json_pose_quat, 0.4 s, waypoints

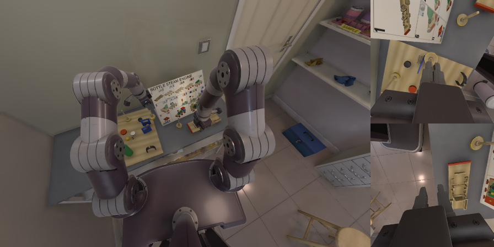R 342 -170 203, 1 -1 -100, 95 31 0, 24. L 539 113 224, 6 -14 -99, -93 -36 -1, 6. Base. Camera 10 -13 837, 51 -10 -85, -19 -98 0
{"right": {"position": [0.342, -0.170, 0.203], "rotation": [0.004, 0.588, 0.809, -0.001], "gripper": 0.024}, "left": {"position": [0.539, 0.113, 0.224], "rotation": [0.041, 0.821, -0.565, 0.065], "gripper": 0.006}, "base": [0.000, 0.000, 0.000]}

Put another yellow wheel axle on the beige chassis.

{"left": {"position": [0.460, 0.018, 0.221], "rotation": [0.073, 0.680, -0.728, 0.051], "gripper": 0.000}}
